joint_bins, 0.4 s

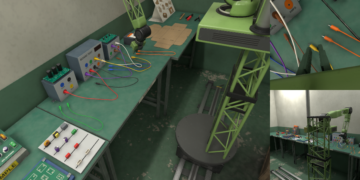R joints 6 76 128 12 -53 10, 705 -105 49, 45 -21 -87, -42 -91 0, 22. Torso joints 979. Base. Camera 40 1041 790, 39 -65 -65, -88 -47 -5

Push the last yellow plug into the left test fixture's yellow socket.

138 130 128 90 124 95 53 128 128 128 128
